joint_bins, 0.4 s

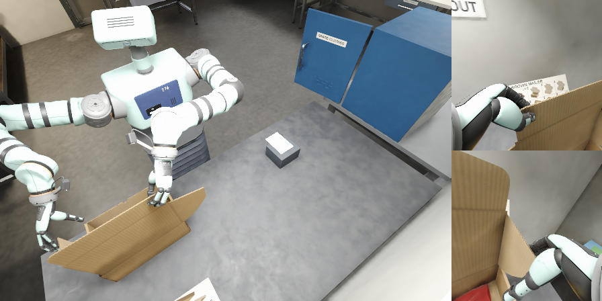R joints 67 118 -63 125 87 -67 123, 432 -454 286, 34 23 -91, 57 -82 0, 78, tips 12 -7 104, 17 82 106, 4 85 105. L joints 104 18 -59 71 84 -73 115, 542 -198 395, 0 -67 -75, -100 0 1, 0, tips 13 -36 102, 17 -46 104, 4 -46 104. Torso joints 295. Base. Camera 884 -138 925, -54 28 -79, 54 84 -7

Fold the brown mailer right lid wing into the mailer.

127 129 125 118 131 140 109 249 128 128 128 128 128 128 128 128 128 128 128 128 128 128 128 128 0 128 128 128 128 128 128 128 128 128 128 128 128 128
